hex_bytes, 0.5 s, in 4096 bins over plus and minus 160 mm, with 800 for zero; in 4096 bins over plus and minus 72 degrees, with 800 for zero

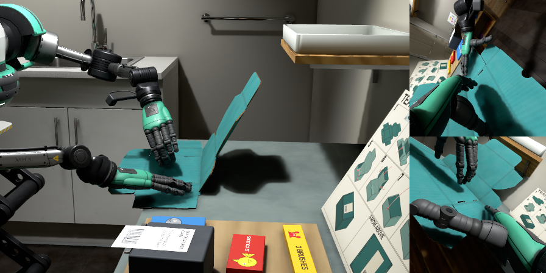R -126 477 1103, 29 95 13, 87 -31 39, 96, tips 122 1 32, 27 144 97, 5 154 102, -18 145 97, -40 122 87. L -106 405 1306, 35 94 3, -5 -2 100, 96, tips 15 12 123, 21 -106 124, 4 -107 125, -13 -107 121, -28 -104 102. Base. Camera 1245, 0 26 97, 100 -1 0

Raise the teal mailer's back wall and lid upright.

7FE80580780080080000080080080080080080080080080080080080080080080089B7F89777FE8037FB000800800800800800800800800800800800800800800800800800800
